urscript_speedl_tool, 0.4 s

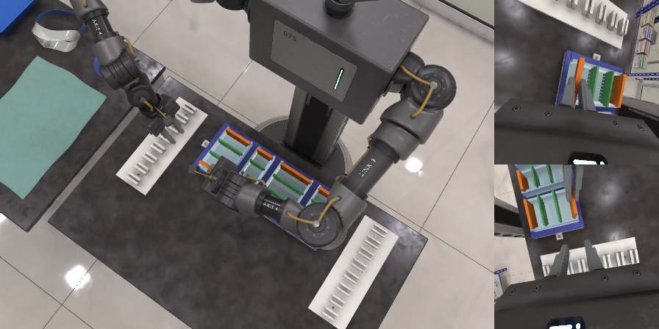R -198 1306 540, 36 90 -24, -56 0 -83, 30. L -93 1383 457, -25 84 49, 55 -29 78, 9. Base. Camera 1454, 1 95 32, 100 -1 0

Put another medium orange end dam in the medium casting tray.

speedl(in_tool([-0.001, 0.001, -0.002, 0.00, 0.00, 0.00]), a=5) # right
rq_move(186) # right
speedl(in_tool([-0.002, -0.008, 0.004, 0.04, -0.14, -0.04]), a=5) # left
rq_move(255) # left
set_base([0.000, 0.000, 0.000])
